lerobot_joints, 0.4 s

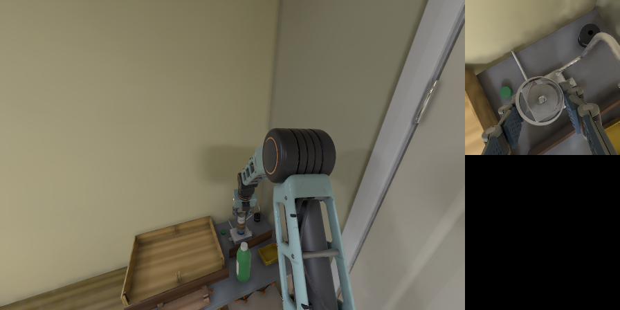R joints 7 29 6 104 -7 25 6, 612 -20 162, 36 -2 -93, -4 -100 0, 49. Torso joints 442. Base. Camera 10 121 741, 91 -14 -38, -15 -99 0
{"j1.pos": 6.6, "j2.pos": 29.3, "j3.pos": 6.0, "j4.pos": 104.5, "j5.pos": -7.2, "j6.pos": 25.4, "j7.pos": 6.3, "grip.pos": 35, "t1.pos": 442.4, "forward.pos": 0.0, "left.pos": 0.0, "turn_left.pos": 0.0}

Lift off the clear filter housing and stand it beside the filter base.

{"j1.pos": 7.0, "j2.pos": 28.8, "j3.pos": 6.4, "j4.pos": 103.8, "j5.pos": -6.9, "j6.pos": 27.4, "j7.pos": 5.9, "grip.pos": 29, "t1.pos": 441.9, "forward.pos": 0.1, "left.pos": -0.1, "turn_left.pos": 0.0}
